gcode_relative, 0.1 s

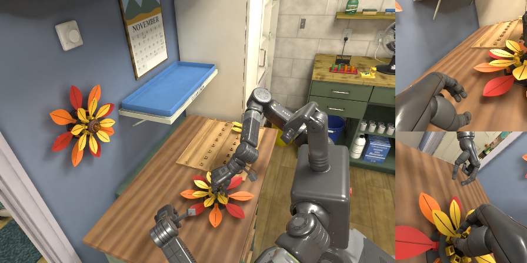R 425 63 78, 13 -3 -99, 73 68 7, 0, tips 16 38 124, 17 58 125, 7 45 63, -11 43 56, -22 41 51. L 533 249 63, -8 -37 -93, -78 60 -17, 26, tips 15 -26 124, 24 -68 126, 6 -67 125, -10 -40 66, -21 -39 60. Base. Camera 145 752 920, 38 -73 -57, -90 -42 -6

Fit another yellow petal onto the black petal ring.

T1 G91 G1 X-0.1 Y0.0 Z-1.5 A0.0 B0.0 C0.0 S0.1
T2 G91 G1 X0.0 Y0.0 Z0.0 A0.0 B0.0 C0.0 S26.5
